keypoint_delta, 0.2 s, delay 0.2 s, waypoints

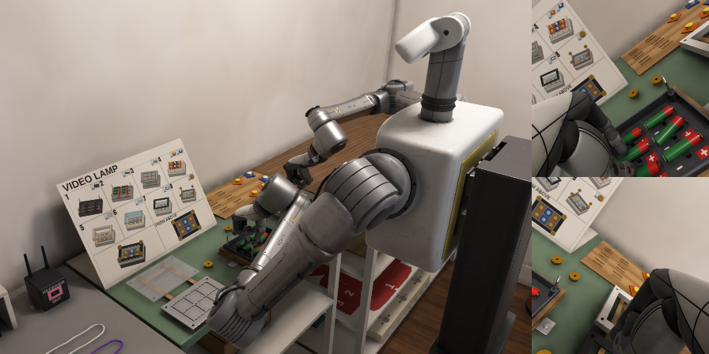R 99 712 1314, 0 100 0, -78 0 63, 0, tips 22 47 87, 19 51 134, 7 47 80, -11 43 71. L -38 775 1133, 0 100 0, 78 0 -63, 3, tips 16 -36 134, 17 -65 136, 7 -47 80, -11 -44 71. Base. Camera 830, 0 45 89, 100 -1 0

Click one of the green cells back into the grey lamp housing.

R500500501499501499499501499t500500500i500500500m500499501r500500500 L495504512495501506502501500t501492500i501510499m500500499r500500500 B500500500
